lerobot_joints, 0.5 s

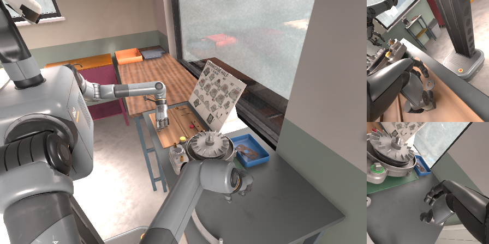R joints 5 66 -23 127 46 -58 23, 508 -252 130, -1 -2 -100, 91 42 -1, 30, tips 17 24 124, 26 70 125, 6 70 125, -13 40 67. L joints 3 55 -11 96 91 -90 -93, 414 360 12, -1 1 -100, 26 97 0, 21, tips 17 -20 108, 26 -72 109, 6 -44 75, -13 -41 67. Torso joints 760. Base. Camera 262 -575 702, 24 78 -58, 93 -35 -8
{"right_j1.pos": 4.8, "right_j2.pos": 65.7, "right_j3.pos": -22.7, "right_j4.pos": 126.9, "right_j5.pos": 46.3, "right_j6.pos": -57.8, "right_j7.pos": 22.7, "right_grip.pos": 31, "right_thumb_x.pos": 16.6, "right_thumb_y.pos": 23.5, "right_thumb_z.pos": 123.8, "right_index_x.pos": 25.6, "right_index_y.pos": 69.7, "right_index_z.pos": 124.8, "right_middle_x.pos": 5.6, "right_middle_y.pos": 70.2, "right_middle_z.pos": 124.6, "right_ring_x.pos": -13.1, "right_ring_y.pos": 40.2, "right_ring_z.pos": 67.0, "left_j1.pos": 2.8, "left_j2.pos": 54.9, "left_j3.pos": -10.8, "left_j4.pos": 96.4, "left_j5.pos": 91.1, "left_j6.pos": -90.0, "left_j7.pos": -93.2, "left_grip.pos": 22, "left_thumb_x.pos": 17.4, "left_thumb_y.pos": -20.3, "left_thumb_z.pos": 107.6, "left_index_x.pos": 26.3, "left_index_y.pos": -72.3, "left_index_z.pos": 108.6, "left_middle_x.pos": 5.6, "left_middle_y.pos": -43.7, "left_middle_z.pos": 74.8, "left_ring_x.pos": -13.1, "left_ring_y.pos": -40.5, "left_ring_z.pos": 66.6, "t1.pos": 760.3, "forward.pos": 0.0, "left.pos": 0.0, "turn_left.pos": 0.0}

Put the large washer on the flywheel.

{"right_j1.pos": 4.9, "right_j2.pos": 65.6, "right_j3.pos": -22.7, "right_j4.pos": 126.8, "right_j5.pos": 46.3, "right_j6.pos": -57.8, "right_j7.pos": 22.7, "right_grip.pos": 31, "right_thumb_x.pos": 16.6, "right_thumb_y.pos": 23.3, "right_thumb_z.pos": 124.1, "right_index_x.pos": 25.3, "right_index_y.pos": 69.9, "right_index_z.pos": 124.8, "right_middle_x.pos": 5.6, "right_middle_y.pos": 70.2, "right_middle_z.pos": 124.7, "right_ring_x.pos": -13.1, "right_ring_y.pos": 40.2, "right_ring_z.pos": 67.1, "left_j1.pos": 3.0, "left_j2.pos": 54.5, "left_j3.pos": -11.3, "left_j4.pos": 95.5, "left_j5.pos": 90.7, "left_j6.pos": -89.7, "left_j7.pos": -93.9, "left_grip.pos": 24, "left_thumb_x.pos": 17.4, "left_thumb_y.pos": -20.0, "left_thumb_z.pos": 107.7, "left_index_x.pos": 26.1, "left_index_y.pos": -72.4, "left_index_z.pos": 108.7, "left_middle_x.pos": 5.6, "left_middle_y.pos": -43.7, "left_middle_z.pos": 74.1, "left_ring_x.pos": -13.0, "left_ring_y.pos": -40.4, "left_ring_z.pos": 66.0, "t1.pos": 760.2, "forward.pos": 0.1, "left.pos": 0.0, "turn_left.pos": 0.0}
